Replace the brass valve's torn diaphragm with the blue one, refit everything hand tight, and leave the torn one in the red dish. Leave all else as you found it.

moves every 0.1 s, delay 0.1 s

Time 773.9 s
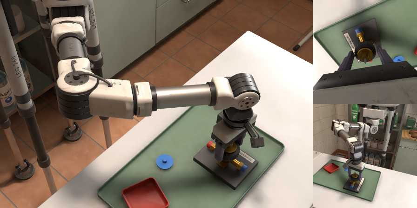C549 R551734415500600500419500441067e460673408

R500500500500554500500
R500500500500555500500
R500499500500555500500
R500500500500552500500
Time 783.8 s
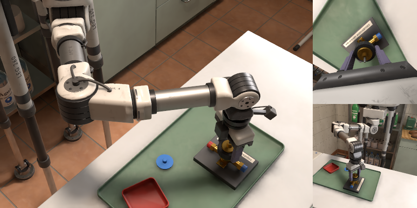C549 R551734415500600500549500413058e460677407

R501500500500445500500
R501500500500445500500
R501500500500444500500
R500499500500444500500
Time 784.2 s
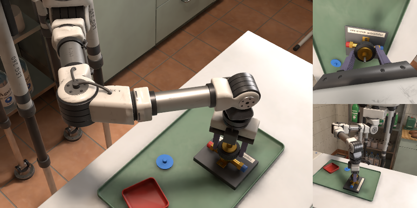C549 R551734415500600500597500476058e460678407

R500499500500444500500
R500498500500444500500e502505500
R501498500500445500500
R501498500500449500500
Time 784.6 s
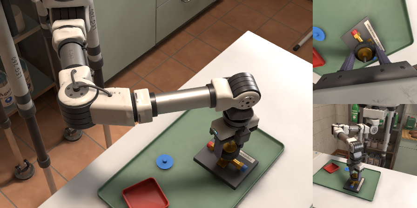C549 R551733415500600500583500556058e461680407

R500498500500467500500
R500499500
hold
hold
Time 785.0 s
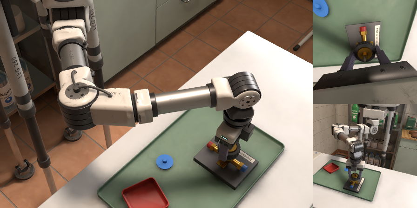C549 R551733415500600500555500583058e461681407

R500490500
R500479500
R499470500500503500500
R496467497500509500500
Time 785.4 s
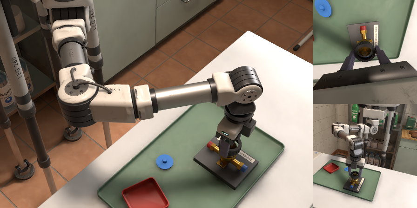C549 R551727415500600500556500583058e461679407

R488472488500520500500
R479481478500530500500
R474489473500537500500
R472496471500541500500
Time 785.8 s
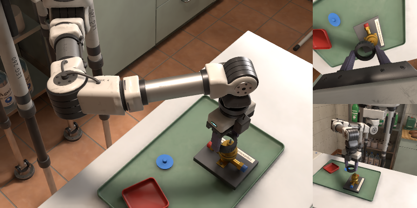C549 R545716408500600500581500559058e456672407

R473507472500543500500
R475516475500543500500
R480525480500543500500
R485533485500543500500e484514497
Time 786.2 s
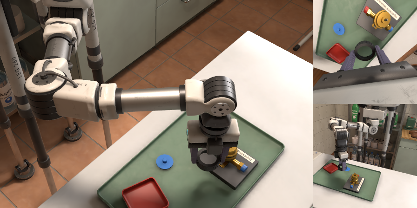C549 R534720397500600500600500499058e445672406

R490539490500543500500e489517497
R494542493500542500500e492518498
R496541496499536500500e497519498
R498537498499527500500
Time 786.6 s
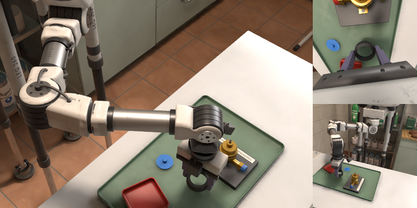C549 R530737393500600500580500440058e440678405

R499527500500515500500
R500516501
R500507500
R500506500500500500512
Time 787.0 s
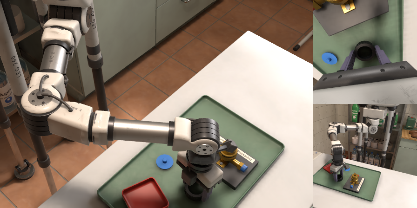C549 R530746393500600500567500426058e440684405

hold
hold
hold
hold
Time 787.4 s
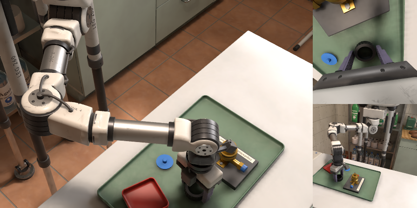C549 R530748393500600500567500426070e440684405

hold
hold
hold
R500491500
R501482501500501499500
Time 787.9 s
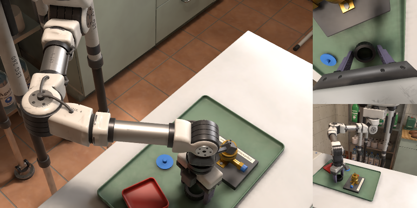C549 R530748393500600500567500426070e440684405

R504477503499505497500
R508476507498511493482
R516472514497520487500
R523468520497528481500
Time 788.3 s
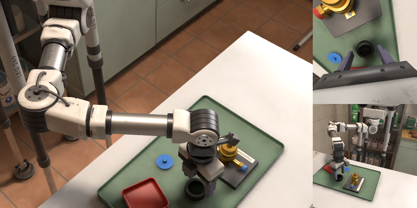C549 R531739394505600498561496421070e438680405

R526466523500532477500
R526466525504532474500
R527467526507531473500
R527469526510528474500
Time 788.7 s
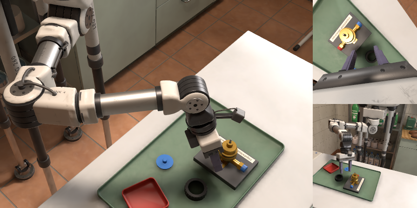C549 R542725404534593490516483403052e431678406

R523476523510521480500e499513499
R518485517508514486500e503511499
R511498510505508491500
R505508505502504496500
